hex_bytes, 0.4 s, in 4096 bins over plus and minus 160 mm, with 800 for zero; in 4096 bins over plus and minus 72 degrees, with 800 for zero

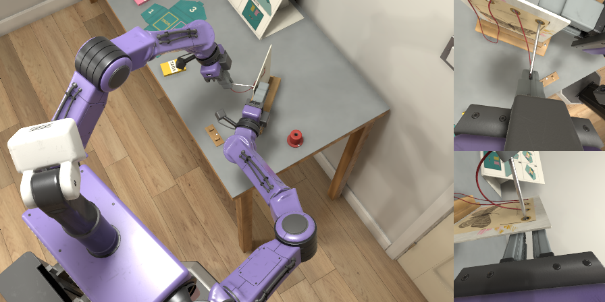R 54 1161 779, 34 1 94, 1 -100 0, 16. L -51 1162 803, 34 94 -6, -17 0 -99, 4. Base. Camera 2162, -4 89 45, 100 4 0

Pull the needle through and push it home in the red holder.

8087F97FD800800800D579EE8068B98028007FAFFF800800800
